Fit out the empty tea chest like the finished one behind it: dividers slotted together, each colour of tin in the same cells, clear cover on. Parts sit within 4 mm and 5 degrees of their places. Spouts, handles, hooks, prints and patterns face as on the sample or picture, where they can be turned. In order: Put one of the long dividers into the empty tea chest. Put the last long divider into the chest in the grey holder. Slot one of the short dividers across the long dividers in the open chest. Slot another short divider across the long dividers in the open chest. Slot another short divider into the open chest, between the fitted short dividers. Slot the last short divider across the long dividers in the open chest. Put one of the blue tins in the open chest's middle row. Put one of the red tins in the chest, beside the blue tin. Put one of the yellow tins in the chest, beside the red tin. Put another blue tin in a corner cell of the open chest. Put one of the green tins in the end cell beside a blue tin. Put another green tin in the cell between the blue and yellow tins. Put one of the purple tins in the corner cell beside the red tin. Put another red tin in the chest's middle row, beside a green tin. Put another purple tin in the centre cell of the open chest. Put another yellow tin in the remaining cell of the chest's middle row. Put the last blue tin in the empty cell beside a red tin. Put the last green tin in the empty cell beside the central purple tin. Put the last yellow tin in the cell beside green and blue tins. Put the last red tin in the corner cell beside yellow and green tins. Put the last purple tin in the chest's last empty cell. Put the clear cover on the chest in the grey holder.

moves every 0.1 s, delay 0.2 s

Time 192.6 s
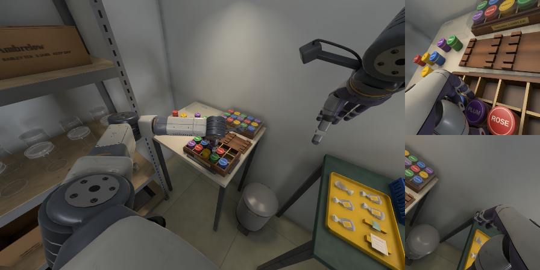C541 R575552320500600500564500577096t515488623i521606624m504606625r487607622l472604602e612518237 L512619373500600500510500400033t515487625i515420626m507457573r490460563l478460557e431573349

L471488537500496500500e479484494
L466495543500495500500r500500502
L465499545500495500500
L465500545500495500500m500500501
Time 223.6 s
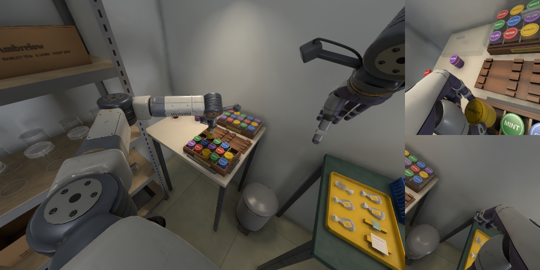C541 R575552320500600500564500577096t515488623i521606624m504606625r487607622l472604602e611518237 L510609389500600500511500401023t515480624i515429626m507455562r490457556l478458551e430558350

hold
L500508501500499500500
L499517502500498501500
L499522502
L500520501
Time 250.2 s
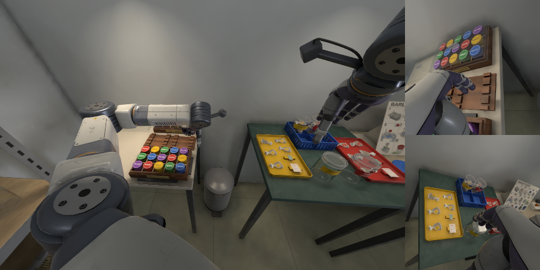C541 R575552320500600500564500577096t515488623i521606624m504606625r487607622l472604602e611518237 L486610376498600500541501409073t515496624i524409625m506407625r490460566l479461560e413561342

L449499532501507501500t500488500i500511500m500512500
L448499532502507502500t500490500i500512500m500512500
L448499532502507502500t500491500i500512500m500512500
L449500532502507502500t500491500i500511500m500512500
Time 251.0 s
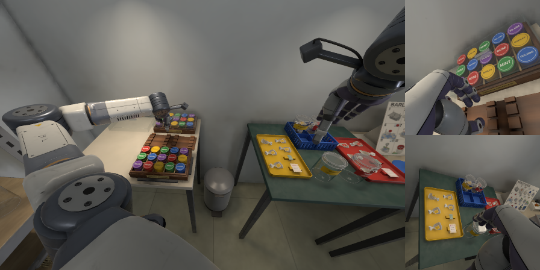C541 R575552320500600500564500577096t515488623i521606624m504606625r487607622l472604602e611518237 L446610401493600503523505403025t515472624i524433625m506432625r490460566l479461560e391553321

L449500531502507502500t500499500i500501500m500501500r501500500l501500500e493499490
L449500531501507502500t500496499i499502499m500502499l501500500
L448500532502507502500t500501500i500499500m500499500r500500501l500500501
L449500532502507502500t500496499i500502499m500502499r499500499l500500499
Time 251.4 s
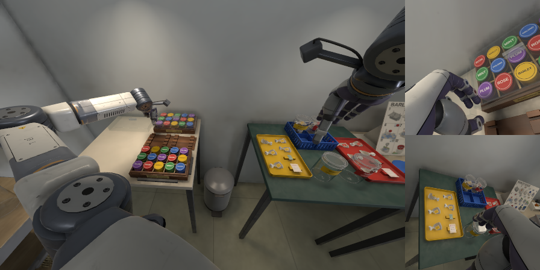C541 R575552320500600500564500577096t515488623i521606624m504606625r487607622l472604602e611518237 L426610414491599505514507401019t515470624i524436625m506435625r490460565l479461559e388552317

L449500532502507502500t501492498i500503499m500504499r499500497l500500497
L450499531501507502500t501491498i499504499r500500497
L449500532502507502500t499505501i500498501m500498501r500500502l500500502
L450501531502507502500t499508502r500500502l500500502
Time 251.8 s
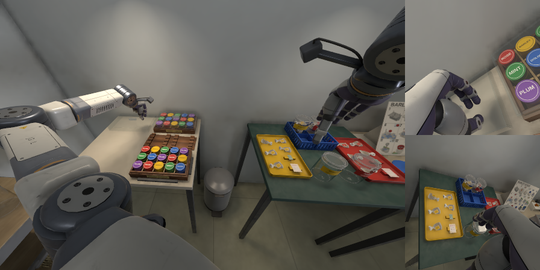C541 R575552320500600500564500577096t515488623i521606624m504606625r487607622l472604602e611518237 L406610426489599508504508400011t516464623i523439624m506438624r490460564l479461557e390553320

L452505529502506503500r500500502
L466513521501505502500m500499501r500500501l500500501
L481521512i500499500
L494518504
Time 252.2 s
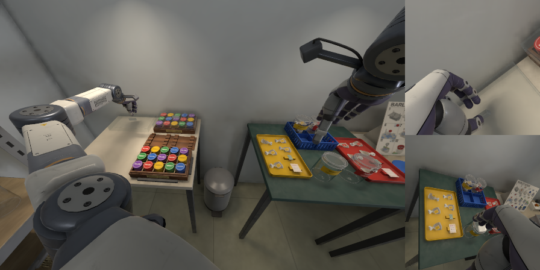C541 R575552320500600500564500577096t515488623i521606624m504606625r487607622l472604602e612518237 L387611438488599511495510401019t515470624i524436625m506435625r490460565l478461559e398556329

L498509501
hold
hold
hold
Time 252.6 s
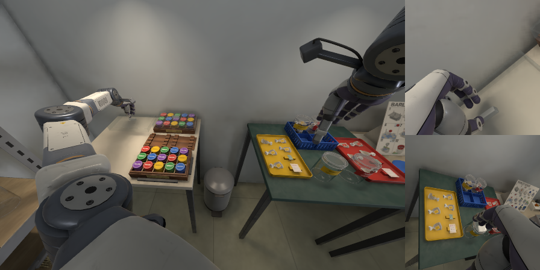C541 R575552320500600500564500577096t515488623i521606624m504606625r487607622l472604602e611518237 L384616440487599511494510401020t515471624i524436625m506435626r490460566l478461560e400558331

L500508500
L500515499
L500518499
L500516500
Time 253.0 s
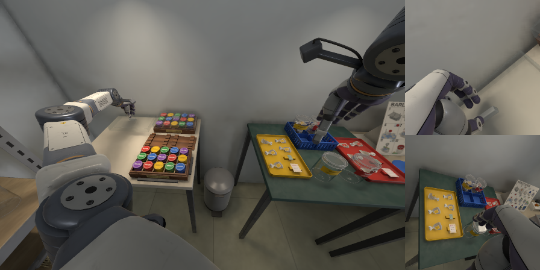C541 R575552320500600500564500577096t515488623i521606624m504606625r487607622l472604602e611518237 L384618440487599511494510401020t515471624i524436625m506435626r490460566l478461560e400559332

L500510500
hold
hold
hold
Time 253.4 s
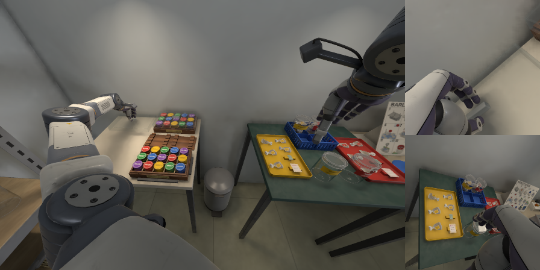C541 R575552320500600500564500577096t515488623i521606624m504606625r487607622l472604602e611518237 L384623440487599511494510401020t515471624i524436625m506435626r490460566l478461560e401560332

hold
Lt500496500i500504500m500506499
hold
Lt500496500i500504500m500505500
Lt500496500i500504500m500504500
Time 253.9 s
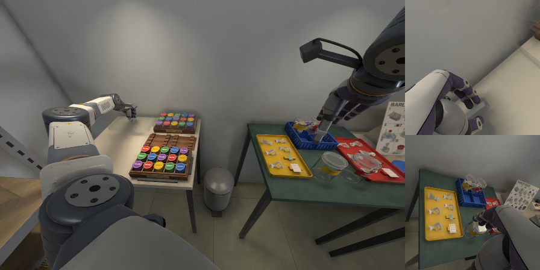C541 R575552320500600500564500577096t515488623i521606624m504606625r487607622l472604602e611518237 L384623440487599511494510401014t515468624i524438625m506440625r490460566l478461560e401560332

Li500504500m500499500
Lt500496500i500504500
Lt500501500i500505500
Lt501491497i499504498m500506498r500499499l501500499
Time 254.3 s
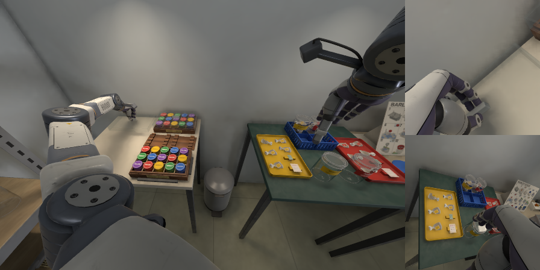C541 R575552320500600500564500577096t515488623i521606624m504606625r487607622l472604602e611518237 L384623440487599511494510401009t515465624i524442626m506440625r490460566l478461560e401560332

Lt502481493i498509496m499511496r500500497l501500497
Lt503472488i497512494m499514494
Lt503474488r500500497l501500497
Li498513495r500500497l501499497
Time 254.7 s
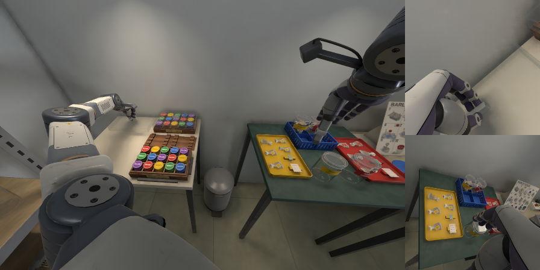C541 R575552320500600500564500577096t515488623i521606624m504606625r487607622l472604602e611518237 L384623440487599511494510401005t515463624i523443625m506443624r490460564l479461557e401560332

Lr500500497
Lt503475489r500500497l500500498
Lr500500497l500500498
hold
Ll501501503
hold
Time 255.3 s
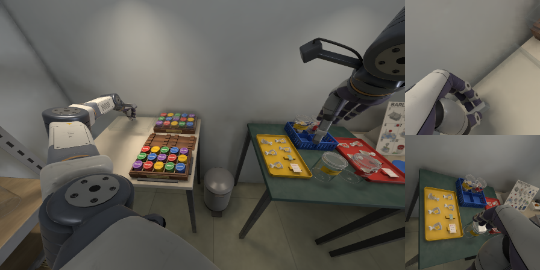C541 R575552320500600500564500577096t515488623i521606624m504606625r487607622l472604602e611518237 L384623440487599511494510401004t515463624i524444625m506443624r490460559l479461553e401560332

hold
Ll502501503
hold
Ll502501502
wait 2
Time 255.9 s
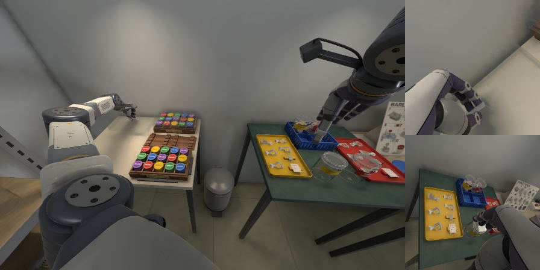C541 R575552320500600500564500577096t515488623i521606624m504606625r487607622l472604602e611518237 L384623440487599511494510401004t515463624i524444625m506443624r491460559l481463558e401560332

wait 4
R500497500e500497500 L500496500e500495500
R500491500e500491500 L500491500e500490500
R500484500e500484500 L500483500e500483500
R500478499e500479500 L500477499e500479500
R500474499e499476500 L500471500e499475499
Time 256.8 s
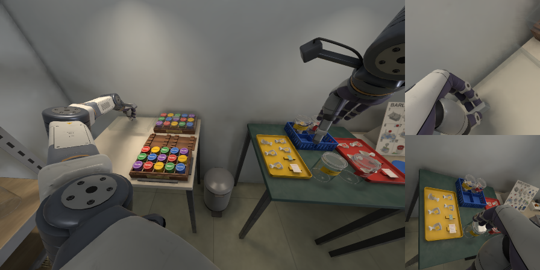C541 R575552320500600500564500577096t515488623i521606624m504606625r487607622l472604602e611517237 L384623440487599511494510401004t515463624i524444625m506443625r491460559l481463558e401558332

R500472499e499475500 L500470500e498476498
R500474500e499476500 L500473500e498476498
R500477500e500477500 L500476499500501501500e499477499
R500478500e500477500 L501476500e499477500
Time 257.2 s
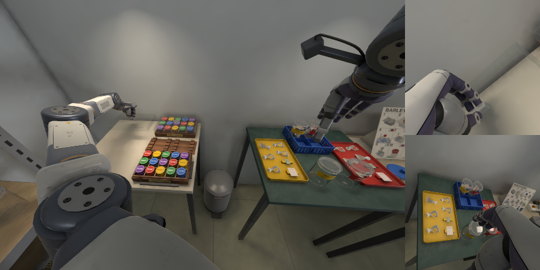C541 R575550320500600500564500577096t515488623i521606624m504606625r487607622l472604602e611516237 L384621440487599511494510401004t515463624i524444625m506443625r491460559l481463558e401558332

R501477499e500477500 L501476500500500500500e500477500
R501478499e501478500 L501478499e500478500
R501477499e501477500 L500476500e500476500
R500477499e500476500 L500476499e500475500
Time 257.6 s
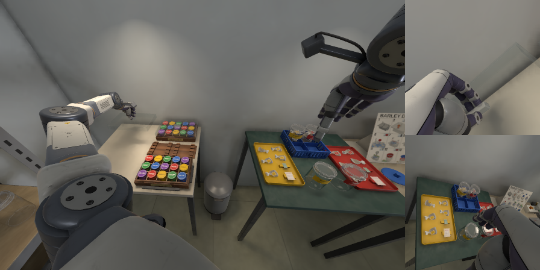C541 R575550320500600500564500577096t515488623i521606624m504606625r487607622l472604602e611516237 L384622440487598511493510401004t515463624i524444625m506443625r491460559l481463558e401558332

R500476499e500476500 L500474500e500476500
R500476500e500476500 L500474500e499476500
R500476500e500476500 L500475499e500476500
R500476500e500476500 L501475500e500475500
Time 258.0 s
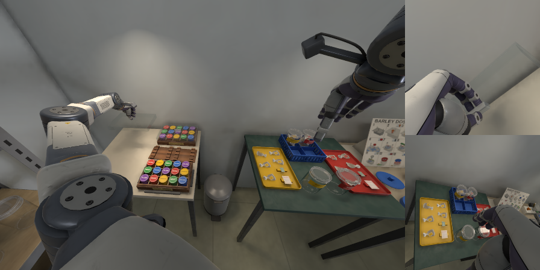C541 R575550320500600500564500577096t515488623i521606624m504606625r487607622l472604602e611516237 L384622440487599511493510401004t515463624i524444625m506443625r491460559l481463558e401558332

R500477499e500477500 L500476500e500476500
R500481499e501479500 L500480500e501478501
R501487499e502484500 L501486499e501482501
R501494500e501491500 L500493499
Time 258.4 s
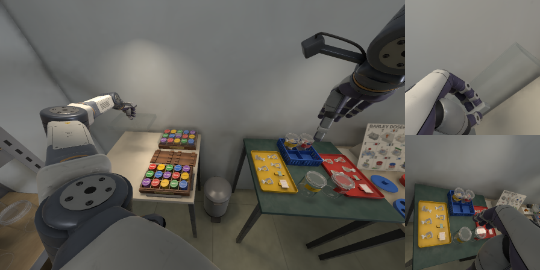C541 R575550320500600500564500577096t515488623i521606624m504606625r487607622l472604602e611517237 L384622440487599511493510401004t515463624i524444625m506443625r491460559l481463558e401558332

L500497500
hold
hold
hold
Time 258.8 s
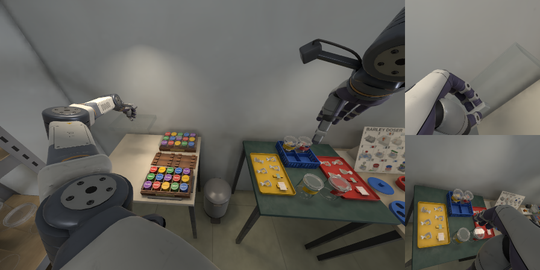C541 R575552320500600500564500577096t515488623i521606624m504606625r487607622l472604602e611518237 L384624440487599511493510401004t515463624i524444625m506443625r491460559l481463558e401559332

hold
L508500489
L518504478
L528507465
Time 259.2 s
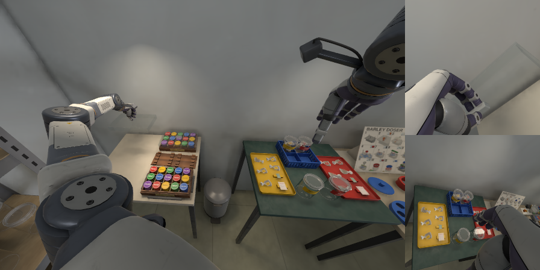C541 R575552320500600500564500577096t515488623i521606624m504606625r487607622l472604602e611518237 L384623440487599511493510401004t515463624i524444625m506443625r491460559l481463558e400559331

L533508458
L536508455501500500500
L537509455
L538510456
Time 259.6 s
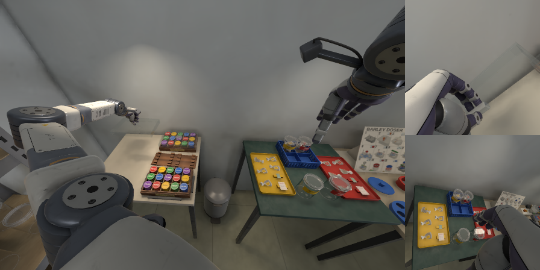C541 R575552320500600500564500577096t515488623i521606624m504606625r487607622l472604602e612518237 L395627426486598512493511401004t515463624i524444625m506443625r491460559l481463558e390552319

L538511455500499500500
L537510455
L536510455e491500483
L536510455
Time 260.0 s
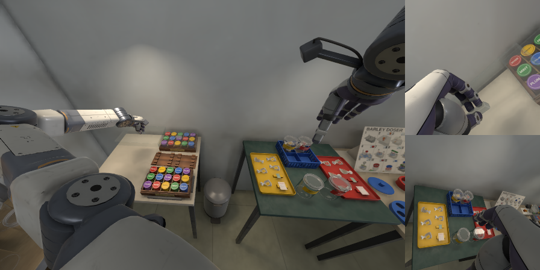C541 R575552320500600500564500577096t515488623i521606624m504606625r487607622l472604602e611518237 L409631409486598513494512401004t515463624i524444625m506443625r491460559l481463558e385547310

L537510456
L537510456
L537510456500500501500
L536510456
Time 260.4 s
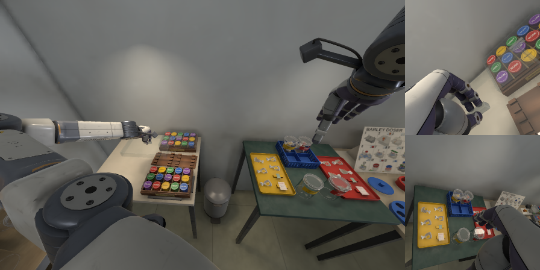C541 R575552320500600500564500577096t515488623i521606624m504606625r487607622l472604602e612518237 L423635391486598513494512401004t515463624i524444625m506443625r491460559l481463558e382548306

L536510456
L536510456
L536511455500499500500e507510516
L536512456e511513522
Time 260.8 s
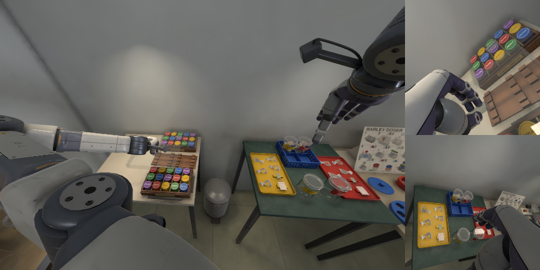C541 R575552320500600500564500577096t515488623i521606624m504606625r487607622l472604602e611518237 L437639374485598513494513401004t515463624i524444625m506443625r491460559l481463558e383550308

L533513461
L523518472
L512520484
L504515494
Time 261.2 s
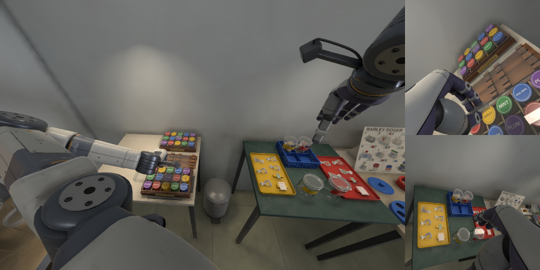C541 R575552320500600500564500577096t515488623i521606624m504606625r487607622l472604602e611518237 L451644357485598514495513401004t515463624i524444625m506443625r491460559l481463558e389554318

L501507498
hold
hold
hold
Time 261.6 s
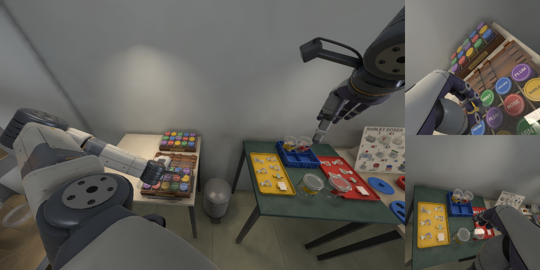C541 R575552320500600500564500577096t515488623i521606624m504606625r487607622l472604602e611518237 L453650355485598513495513401004t515463624i524444625m506443625r491460559l481463558e391556321

hold
L501504500
L501510499
L501513499
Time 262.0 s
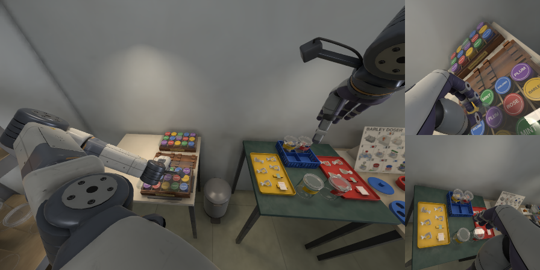C541 R575552320500600500564500577096t515488623i521606624m504606625r487607622l472604602e611518237 L453650355485598513495513401004t515463624i524444625m506443625r491460559l481463558e391556322

L500512500
L500507500
hold
hold
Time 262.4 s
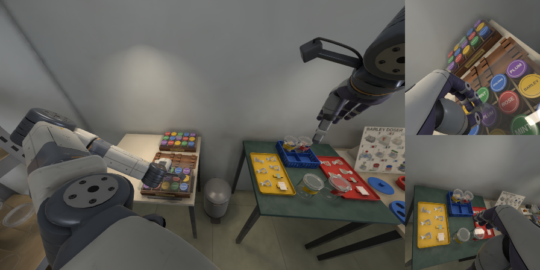C541 R575552320500600500564500577096t515488623i521606624m504606625r487607622l472604602e611518237 L453655355485598513495513401004t515463624i524444625m506443625r491460559l481463558e394558325

hold
hold
L501502500
L500504500
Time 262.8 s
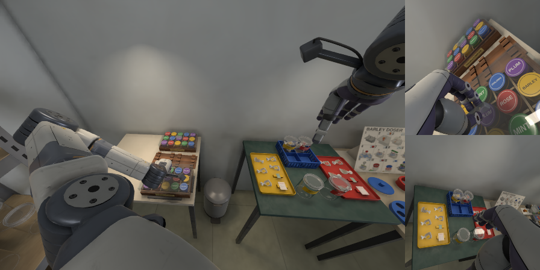C541 R575552320500600500564500577096t515488623i521606624m504606625r487607622l472604602e611518237 L453655355485598513495513401004t515463624i524444625m506443625r491460559l481463558e394558325

L500506500
L500505500
L500505500
L500505500
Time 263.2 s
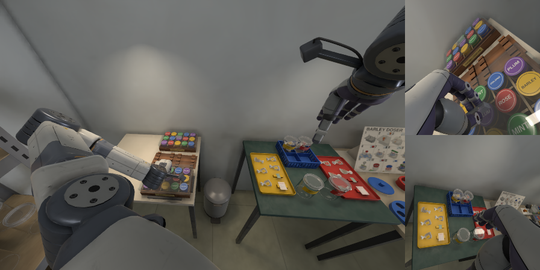C541 R575552320500600500564500577096t515488623i521606624m504606625r487607622l472604602e611518237 L453656355485598513495513401004t515463624i524444625m506443625r491460559l481463558e395559326

hold
hold
L500501500500500501500
L500501500
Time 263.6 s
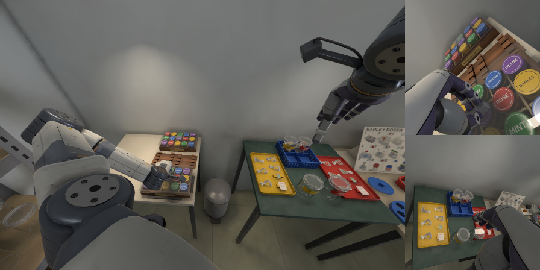C541 R575552320500600500564500577096t515488623i521606624m504606625r487607622l472604602e611518238 L453658355485598513495513401004t515462623i524444625m506443625r491460559l481463558e396560327

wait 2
L500502500t501487495i499507497m500506497l500501501
Lt500501500i500501500m500501500l500500501
Lt500502500i500498500m500498500l500499500
Lt500504500i500496500m500496500l500499499
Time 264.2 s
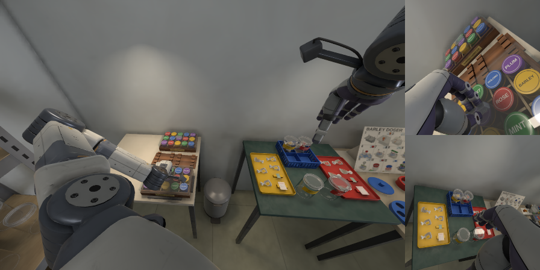C541 R575552320500600500564500577096t515488623i521606624m504606625r487607622l472604602e611518238 L453658355484598514495513401005t515463624i525443625m506443625r491460559l480464559e396560327

Lt500506500i500493500m500494500r500500502l500499500
Lt500507500i499493500m500494500r500501503l500499501
Lt501507501i499496500m500497500r500499504
Lt501506501r500499504l500499501
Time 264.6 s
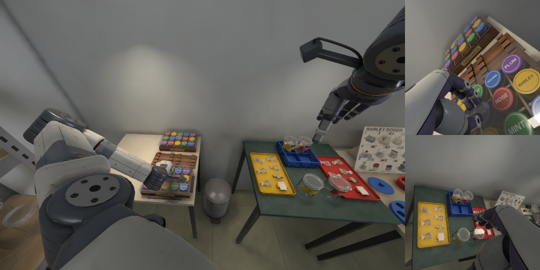C541 R575552320500600500564500577096t515488623i521606624m504606625r487607622l472604602e611518237 L453659355484598513495513401014t515467623i525438625m506437625r491460559l479463558e396560327

L500493500t501505501r500499503
L500479500t501505501
L500465506t500501501r499500502
L500455513t500498500
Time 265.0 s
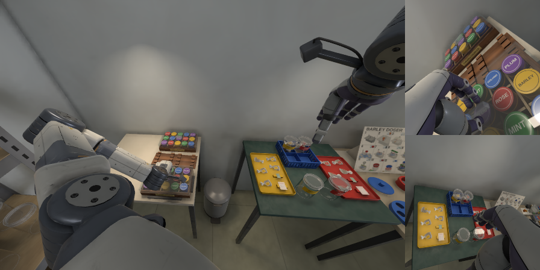C541 R575552320500600500564500577096t515488623i521606624m504606625r487607622l472604602e611518237 L453657355484598513495513401022t515473624i524435625m506435625r491459564l479462560e395559325

L501456518
L502463517r500500501
L501476513
hold
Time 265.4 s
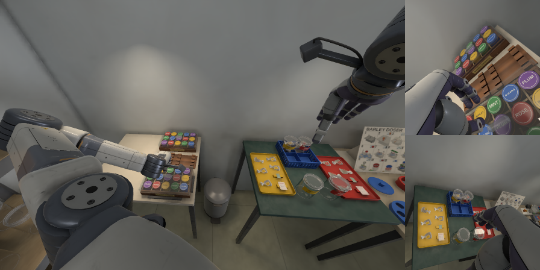C541 R575552320500600500564500577096t515488623i521606624m504606625r487607622l472604602e611518238 L453641360484598513495513401021t515472624i524435625m506436625r490460565l479461560e388554317

L500497502
hold
hold
hold
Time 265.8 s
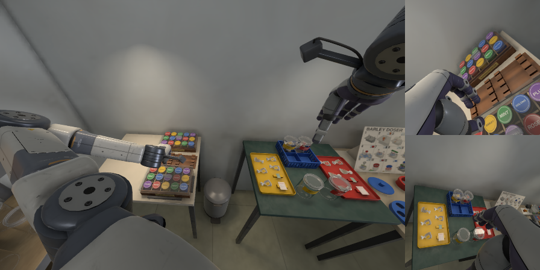C541 R575552320500600500564500577096t515488623i521606624m504606625r487607622l472604602e611518237 L453636362484598513495513401021t516472624i524435625m506436625r490460566l479461560e387553315

hold
hold
hold
hold
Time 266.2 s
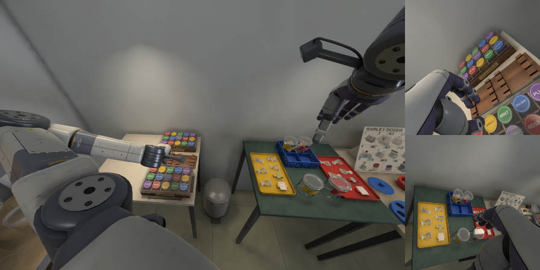C541 R575552320500600500564500577096t515488623i521606624m504606625r487607622l472604602e611518237 L453636362484598513495513401021t516472624i524435625m506436625r490460566l479461560e387553315

hold
hold
hold
hold
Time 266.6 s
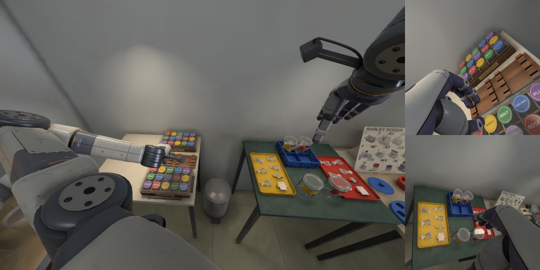C541 R575552320500600500564500577096t515488623i521606624m504606625r487607622l472604602e611518237 L453636362484598513495513401021t516472624i524435625m506436625r490460566l479461560e387553315

done
